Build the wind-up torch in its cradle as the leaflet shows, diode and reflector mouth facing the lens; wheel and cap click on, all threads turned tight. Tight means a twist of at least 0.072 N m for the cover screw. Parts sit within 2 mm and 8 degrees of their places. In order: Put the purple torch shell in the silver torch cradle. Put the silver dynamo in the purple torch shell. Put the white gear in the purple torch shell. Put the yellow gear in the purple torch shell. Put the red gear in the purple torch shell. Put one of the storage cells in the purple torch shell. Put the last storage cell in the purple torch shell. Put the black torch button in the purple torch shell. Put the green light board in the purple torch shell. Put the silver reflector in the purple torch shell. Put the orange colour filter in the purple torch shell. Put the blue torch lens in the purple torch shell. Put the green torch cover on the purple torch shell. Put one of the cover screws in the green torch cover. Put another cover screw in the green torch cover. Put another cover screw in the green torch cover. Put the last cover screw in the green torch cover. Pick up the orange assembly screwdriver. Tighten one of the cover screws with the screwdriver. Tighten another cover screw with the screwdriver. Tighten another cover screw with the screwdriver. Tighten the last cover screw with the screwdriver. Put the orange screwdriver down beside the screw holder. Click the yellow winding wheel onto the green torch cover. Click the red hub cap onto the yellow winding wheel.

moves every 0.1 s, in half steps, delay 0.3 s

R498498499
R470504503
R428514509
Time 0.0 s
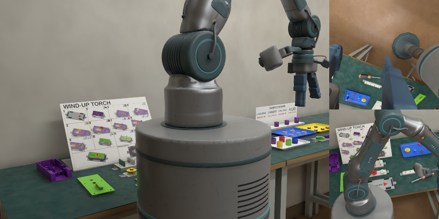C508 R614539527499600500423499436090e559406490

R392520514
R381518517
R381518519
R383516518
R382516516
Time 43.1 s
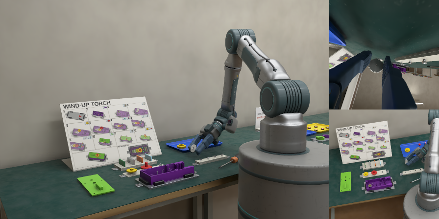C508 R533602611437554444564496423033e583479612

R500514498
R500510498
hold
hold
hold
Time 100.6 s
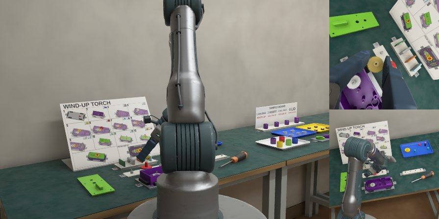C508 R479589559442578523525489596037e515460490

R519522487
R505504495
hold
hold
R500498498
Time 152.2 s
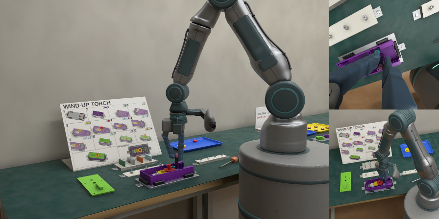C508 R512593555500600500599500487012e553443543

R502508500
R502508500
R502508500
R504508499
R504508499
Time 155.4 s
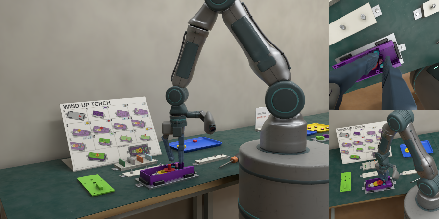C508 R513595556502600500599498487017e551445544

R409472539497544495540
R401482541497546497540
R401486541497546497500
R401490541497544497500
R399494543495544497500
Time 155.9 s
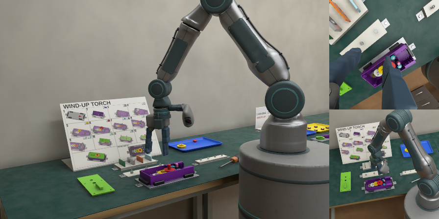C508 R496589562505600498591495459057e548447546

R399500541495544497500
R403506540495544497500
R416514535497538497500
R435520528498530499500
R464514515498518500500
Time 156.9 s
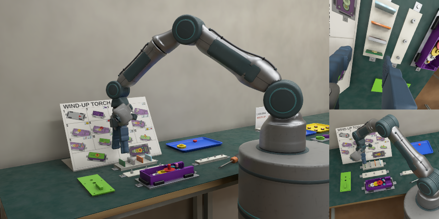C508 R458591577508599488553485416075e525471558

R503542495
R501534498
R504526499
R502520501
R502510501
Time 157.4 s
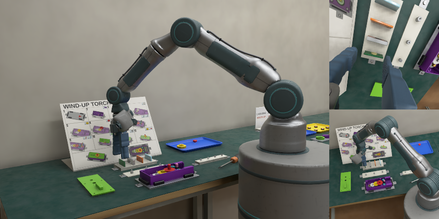C508 R458598577508599489553487417065e523473558

hold
hold
hold
R502498500
R502498500500500500484
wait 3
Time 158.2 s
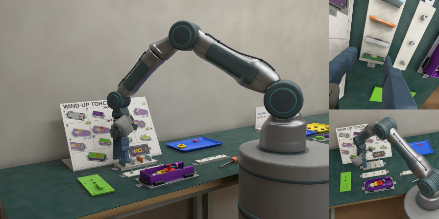C508 R458602577507599489553487417065e522476559

hold
hold
R504490499500500500495
R504476499
R502464500
R502458500
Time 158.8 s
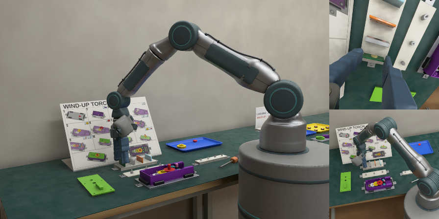C508 R458602577508599489553487417053e522476559

R515454494
R539446482498500500500
R563446470
R581456462
R592472457
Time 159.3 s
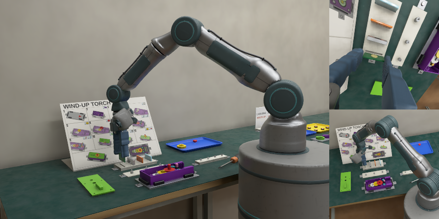C508 R459594576508599489553487417052e525471557

R596480456498498499500
R597486458
R599490458
R598494456
R598498454
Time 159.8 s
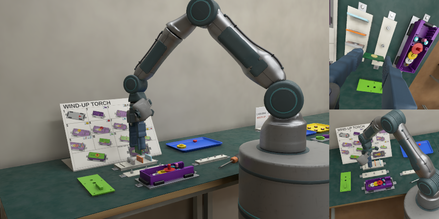C508 R478585567507599488554487417052e539455551

R596504456
R596510456
R587518460
R571530468502502500500
R545528481
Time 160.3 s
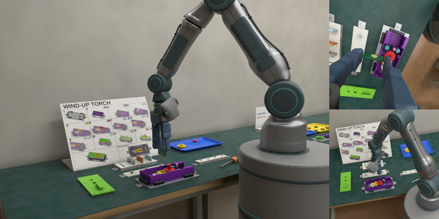C508 R503584556507599488554486417052e552444546

R522516490500500498500
hold
hold
hold
hold
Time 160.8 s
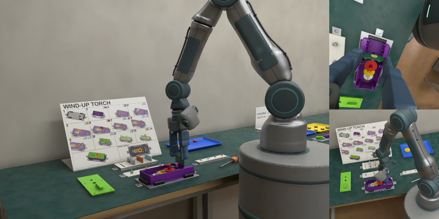C508 R517590550507599489554487417052e555442543

R500498500502500500500
R500502502503500497500
R500506500
R502508500
R502508500
R502508500
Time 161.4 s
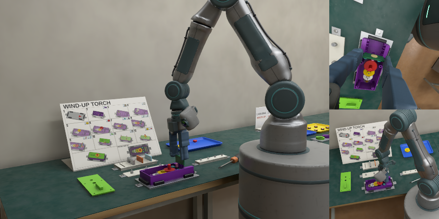C508 R517591550509599489554487417052e554443543

R502508500
R502508500
R502508500
R502508500
R502508500
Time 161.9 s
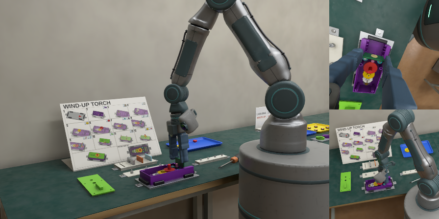C508 R517593550509599490553486417052e552444544

R504508499
R504506501
R502504501
hold
R502500500
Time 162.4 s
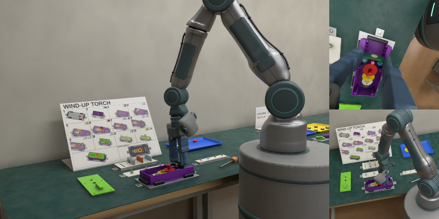C508 R517596550509599490553486417052e549446545

hold
hold
hold
R502496500500500500510
R502496500500500500504
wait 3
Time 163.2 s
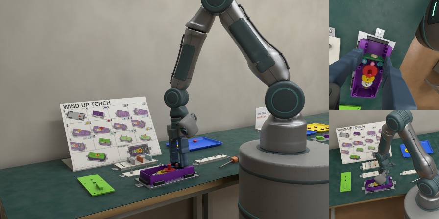C508 R517597550509599490553486417052e549446545

hold
R504494499
R504482499
R504472499
R502476500
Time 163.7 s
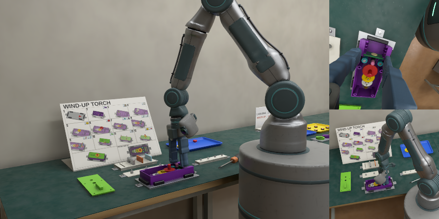C508 R517597550509599490553486417057e549446545

hold
hold
hold
hold
hold
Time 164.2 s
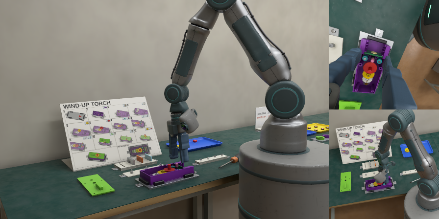C508 R517593550509599490553486417057e552444544

hold
hold
hold
R479482515499500502519
R452468532
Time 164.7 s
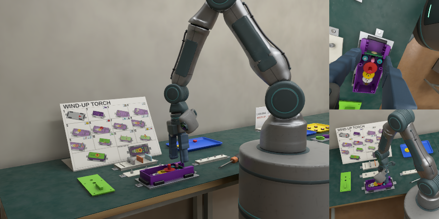C508 R517593550509599490553486417057e552444544

R427466548
R417478557
R410486561498500500500
R410490563
R410494561
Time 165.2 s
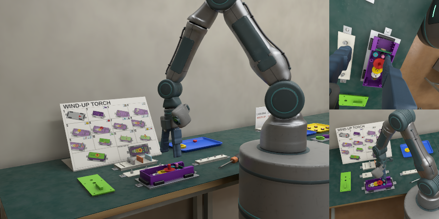C508 R509589555508599489554486417076e552445546

R410498561501500504500
R410502561
R412506560
R422516554
R440522541
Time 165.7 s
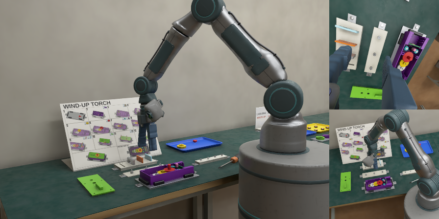C508 R485587571508599487553485417076e540454554

R468514522
hold
R502496500
hold
R502502500502500500490
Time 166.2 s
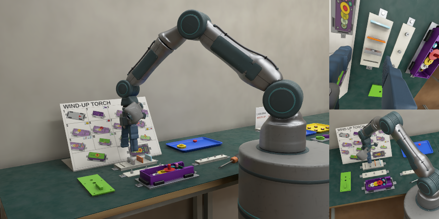C508 R467591582508599487554485417076e530467561

R504516499
R504532499
R504538499
R502536500500502502500
R502528500
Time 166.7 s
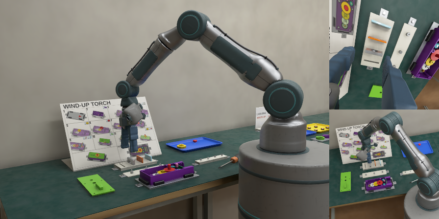C508 R467592582508599489554486417065e529467560

R504522499
hold
R502502500
hold
hold
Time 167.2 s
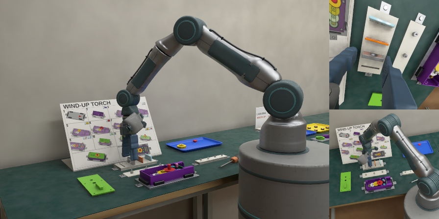C508 R467601582507599489553487416066e526472562

R502496501500500500484
hold
hold
hold
hold
hold
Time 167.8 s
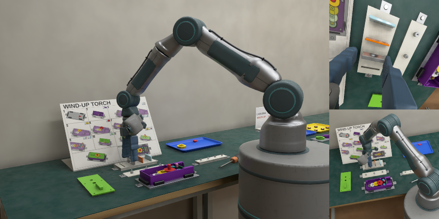C508 R467602582507599489553487416060e526472562

R502490500500500500495
R502476500
R501464498
R504460499
R518454491
R542442478498500500500
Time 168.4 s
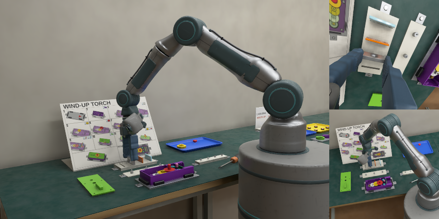C508 R467600582507599489553487416052e527471562

R566442459
R586454448498498500500
R597472442
R601482441
R601488441
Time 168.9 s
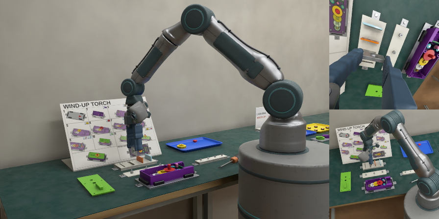C508 R474588578506599488553487416052e535460558

R601494441
R603502440
R603508440
R592518447500500498500
R574532455
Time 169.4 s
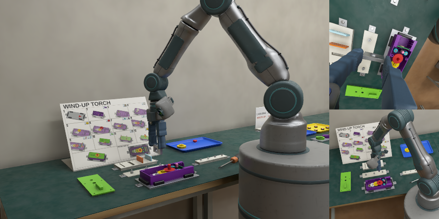C508 R498584564506599488554487417052e550446549

R548532470
R525516486500500498500
hold
hold
hold
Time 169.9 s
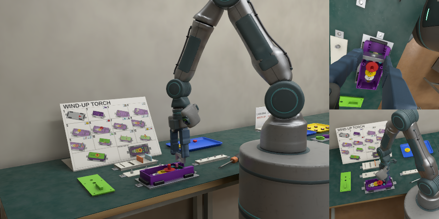C508 R519590551507599488554486417052e556442544

R500498502
R500500502501502498500
R500502502503502497500
R502506500
R502508500
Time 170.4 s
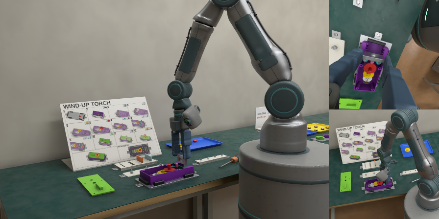C508 R519590551508599488554486417052e556442544

R504508499
R502508500
R504508499
R502508500
R502508500
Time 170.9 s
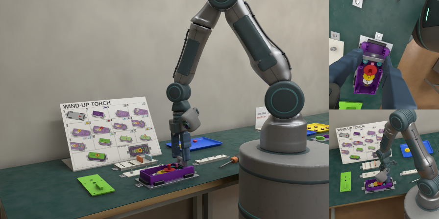C508 R519592551509599490553487416052e554443545

R502508500
R502508500
R502508500
R502508500
R504506499
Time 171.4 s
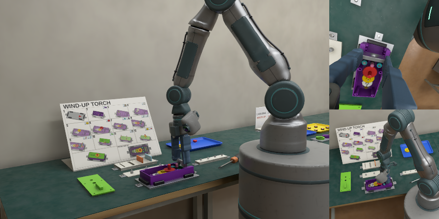C508 R519595551509599490553486416052e551445545

hold
hold
R502498501
hold
hold
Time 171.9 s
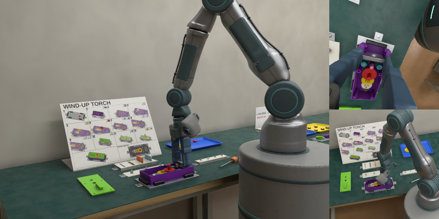C508 R519597551509599490553486416052e550446546

hold
R502498500500500500510
R502498500500500500504
hold
hold
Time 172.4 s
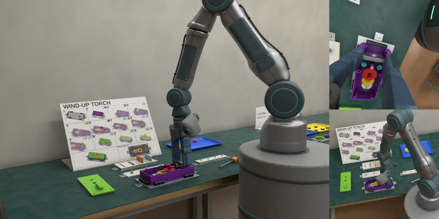C508 R519597551509599490553486416052e550446546

hold
R502496500
R504494499
R504482499
R504472499
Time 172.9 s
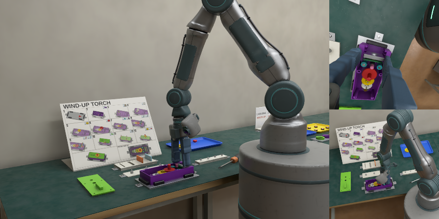C508 R519597551509599490553486416056e549446546

R502476500
R502488500
hold
hold
R483484516500500502519
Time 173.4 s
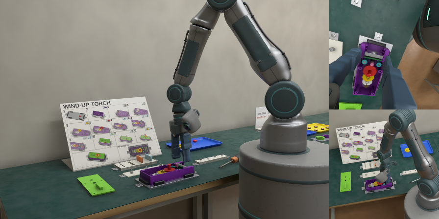C508 R519593551509599490553487416056e553444545

R461470534499500502500
R439466554
R429476564
R422486570
R420490571
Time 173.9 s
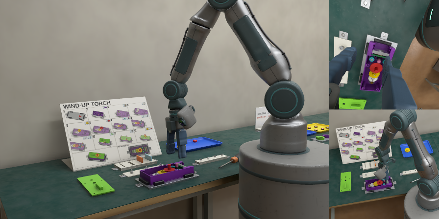C508 R514589556508599489553486416075e554443546

R420494569500500502500
R420496569
R420502571
R424506568500498502500
R434516559
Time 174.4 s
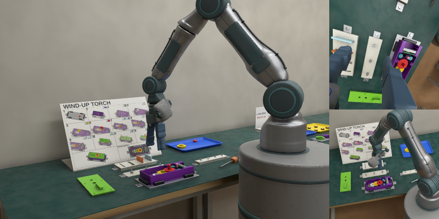C508 R493587573508599488553485416075e546450554

R449520545
R473516525
hold
hold
hold
